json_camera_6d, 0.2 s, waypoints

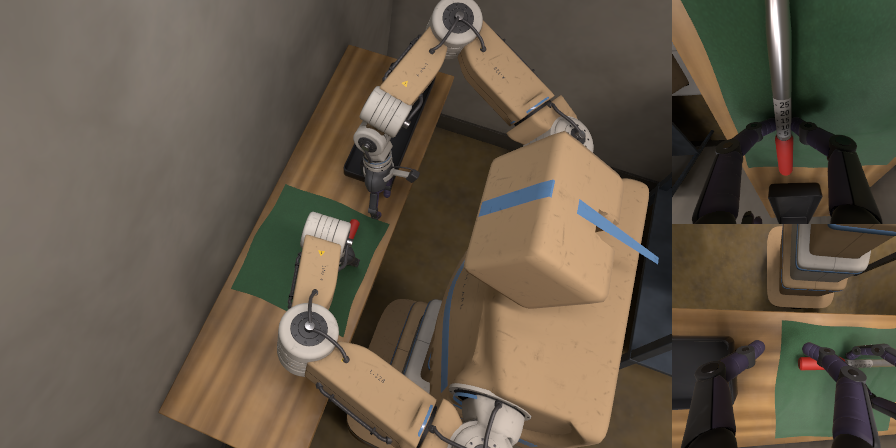R 107 -48 1226, 13 55 83, -38 80 -47, 44, tips 0 -31 146, 0 30 146. L 7 79 1239, 10 20 97, -92 -34 17, 11, tips 0 14 145, 0 -14 146. Base. Camera 1179, -1 -43 -90
{"right": {"position": [0.107, -0.048, 1.226], "rotation": [0.915, 0.252, -0.316, -0.381, 0.798, -0.468], "gripper": 0.044, "thumb": [0.000, -0.031, 0.146], "index": [0.000, 0.030, 0.146]}, "left": {"position": [0.007, 0.079, 1.239], "rotation": [-0.366, 0.919, -0.148, -0.925, -0.342, 0.168], "gripper": 0.011, "thumb": [0.000, 0.014, 0.145], "index": [0.000, -0.014, 0.146]}, "base": [0.000, 0.000, 0.000]}

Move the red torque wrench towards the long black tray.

{"right": {"position": [0.107, -0.049, 1.226], "rotation": [0.915, 0.252, -0.316, -0.381, 0.798, -0.467], "gripper": 0.045, "thumb": [0.000, -0.031, 0.146], "index": [0.000, 0.030, 0.147]}, "left": {"position": [0.006, 0.082, 1.244], "rotation": [-0.365, 0.919, -0.146, -0.925, -0.341, 0.164], "gripper": 0.000, "thumb": [0.000, 0.003, 0.141], "index": [0.000, 0.003, 0.138]}, "base": [0.000, 0.000, 0.000]}
